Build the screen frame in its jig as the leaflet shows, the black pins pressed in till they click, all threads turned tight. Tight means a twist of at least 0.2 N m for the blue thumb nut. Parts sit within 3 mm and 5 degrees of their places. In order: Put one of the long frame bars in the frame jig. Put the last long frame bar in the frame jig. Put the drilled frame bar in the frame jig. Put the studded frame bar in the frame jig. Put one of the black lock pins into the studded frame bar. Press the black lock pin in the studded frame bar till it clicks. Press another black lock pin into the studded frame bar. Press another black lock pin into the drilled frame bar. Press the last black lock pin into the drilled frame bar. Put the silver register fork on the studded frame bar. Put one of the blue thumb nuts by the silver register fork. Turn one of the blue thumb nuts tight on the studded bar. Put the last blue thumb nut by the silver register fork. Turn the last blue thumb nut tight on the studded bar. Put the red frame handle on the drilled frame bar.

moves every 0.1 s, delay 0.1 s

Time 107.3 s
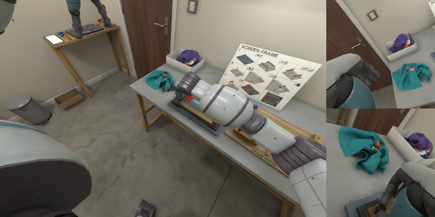C552 R525638377500600501503499600003t524541632i527572635m509555580e609593273 L432538380501600501454501411119t521513652i530370654m506370654e346552304

R500510500i505476485m500500499
R501511500
R501514500
R501515500
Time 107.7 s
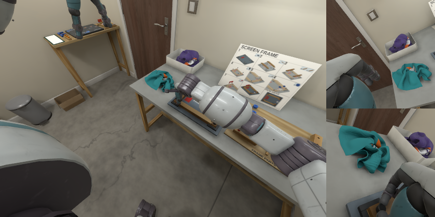C552 R525640378500600501503499600003t523541632i527573635m509556579e608594273 L432537380501600501454501411119t521513652i530370654m506370654e346553305

R501515500
hold
hold
hold
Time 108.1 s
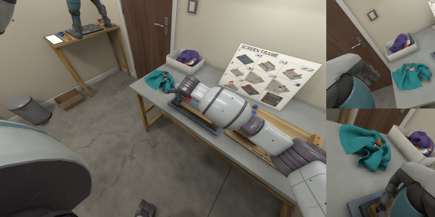C552 R524641377500600502503498600003t523541632i527572634m509556579e608595272 L432537380501600501454501411119t521513652i530370654m506370654e346553305

R501505500t503519491i503482490
R501501500t501507497i501493497e502496501
R500500500t500499500i499500500
Ri499501500
Rt500499500
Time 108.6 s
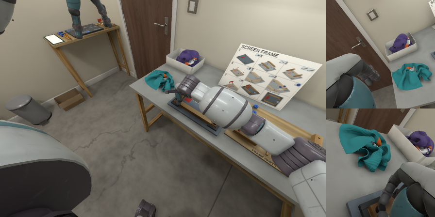C552 R525641377500600501503499600003t523540632i528572635m509556579e609594272 L432538380501600501454501411119t521513652i530370654m506370654e346552304

Rt501499500i500501500
Rt501497500i500503500
R500499500t501494501i499507500m500499504
R500491500i498508500m500499508
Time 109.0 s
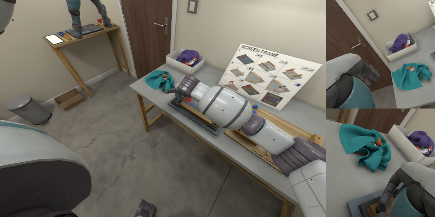C552 R525641377500600501503499600007t523538633i527575635m509556579e608594272 L432537380501600501454501411119t521513652i530370654m506370654e346552304

R500483500t501498500m500498509
R500482500t501501500i500501500m500500508
R500487500i500499500m500500506
R500493500
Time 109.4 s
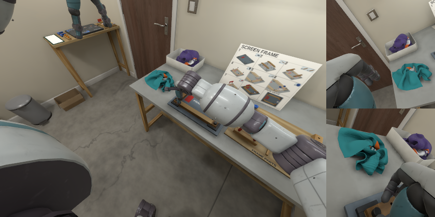C552 R525635377500600501503499600013t524534633i526582635m509554589e609592273 L432537380501600501454501411119t521513652i530370654m506370654e346552304

Rt500501500
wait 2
Rt500499501i500502503m500500501
Rt500492510i499511513m499502514
Rt500474520i500529520m498513539
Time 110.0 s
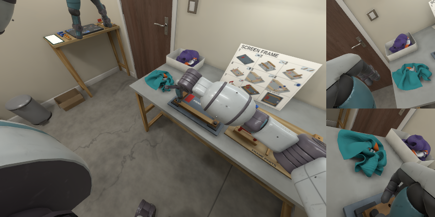C552 R525634377500600501503499600012t524535633i526581635m509554592e609591273 L432538380501600501454501411119t521513652i530370654m506370654e346552304

Rt501462518i505541515m499548557
Rt498462509i508534505m501571546
Ri507516500m502555523
Rt497488498i504507498m502535503
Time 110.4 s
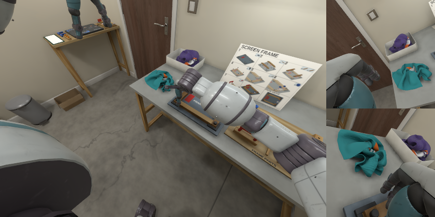C552 R525634377500600501503499600090t524499654i529623655m507595651e609591273 L432538380501600501454501411119t521513652i530370654m506370654e346552304

Rt498495498i502503499
Rt499497499
R502499499t500505501i501496501m500497500
R511493492500501500500t500509501i500492501m500492500
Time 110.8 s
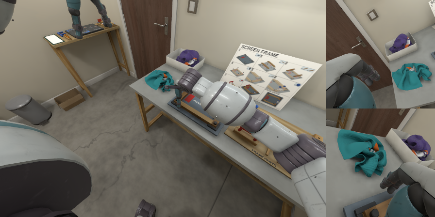C552 R525634377500600501503499600119t521487652i534629653m509629654e609591273 L432538380501600501454501411119t521513652i530370654m506370654e346552304

R523487483500503500500t500512501i500489501m500489500e521493485
R534486473500505500500t500512500i500489500m500489500e530493476
R541489468500507501500t500511500i500489500m500489500e533495469
R544493465499507501500t500511500i500489500m500489500e533497464
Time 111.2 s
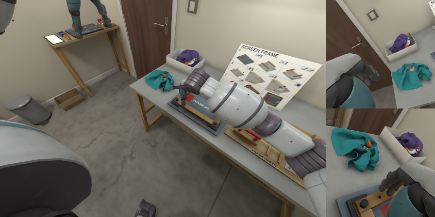C552 R533629370500600501507499600098t522499653i534617655m509618654e617589267 L432538380501600501454501411119t521513652i530370654m506370654e346553304

R545493465499507500500t500511500i500489500m500489500e532495462
R544495465499507500500t500511500i500489500m500489500e531494461
R544496465499507500500t500504500i500496500m500494500e529494460
R544496465499507500500t500510500i500495500m500495500e527493458
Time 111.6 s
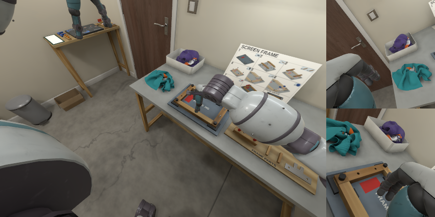C552 R552626356500600501518499598071t522512653i534604655m509605654e631588251 L432538380501600501454501411119t521513652i530370654m506370654e346553304

R545496465499507500500t500499500i500499500m500499500e525491457
R545497465498507500500t500502500i500496500m500496500e524490455
R544498465498507500500t500504500i500497500e522489454
R544498466499507499500t501522497i499489499m500490498e521487453
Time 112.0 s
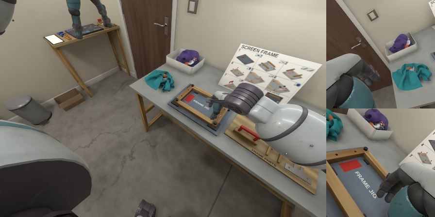C552 R570624341499600501528500596063t522516653i534600655m509600654e642584232 L432538380501600501454501411119t521513652i530370654m506370654e346553304

R544499466499507499500t500501500i500499500m500499500e520486451
R544500465499507500500e517484450
R544500465500507500500e515482449
R545500466500507500500e512480449
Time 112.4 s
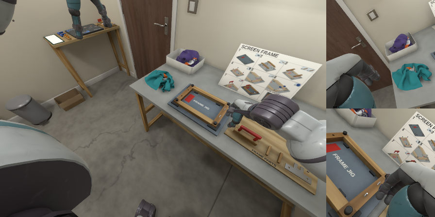C552 R589624326500600500537500593052t522523653i533596655m509596654e651578211 L432538380501600501454501411119t521513652i530370654m506370654e346553304

R544501466499507500500e510479449
R544500466499507500500e507477450
R544502465499507500500e505476450
R544502465500507500500e502475450
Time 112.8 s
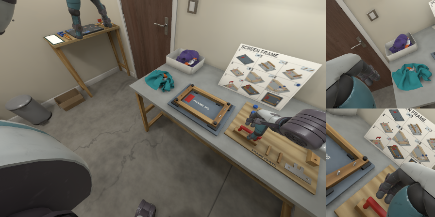C552 R608624312500600500547500588058t522519653i534597655m509597654e655570189 L432538380501600501454501411119t521513652i530370654m506370654e346553304

R544503465500507500500e500472453
R544505465499507500500
R544506466499507500500
R544507466500507500500
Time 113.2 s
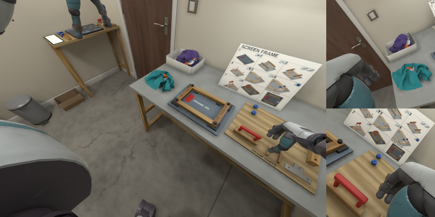C552 R627625297500600499555501583058t522519653i534597655m509597654e656558168 L432538380501600501454501411119t521513652i530370654m506370654e346553304

R544509466500507499500
R543512467500507499500
R541516469500507500500
R532521475500505500500
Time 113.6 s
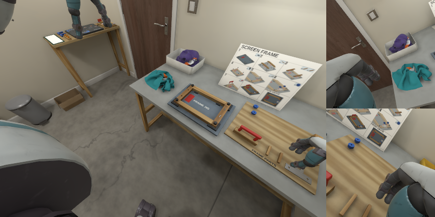C552 R645629282500600499564500577058t522519653i534597655m509598654e653547152 L432537380501600501454501411119t521513652i530370654m506370654e346553304

R522523482500504500500
R511516491
R504506498
hold
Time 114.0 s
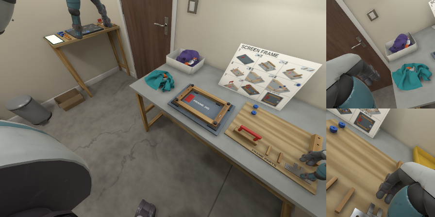C552 R655637274499600499568501573058t522519653i534597655m509598654e651543147 L432537380501600501454501411119t521513652i530370654m506370654e346552304

hold
R499506500500500499500
R499511500t500501500i500498500m500499500
R500513500t500504500i500495500m500495500
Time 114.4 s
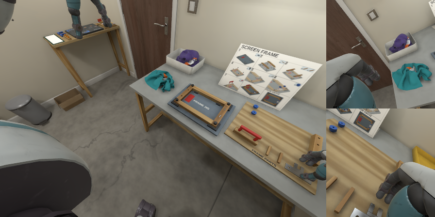C552 R656638274500600499568500573058t522519653i534597655m509598654e651544147 L432537380501600501454501411119t521513652i530370654m506370654e346552304

R501511500i500495500
R500507500t500504500i500495500m500495500
R500503500t500504500i500495500m500496500
Ri500495500m500496500
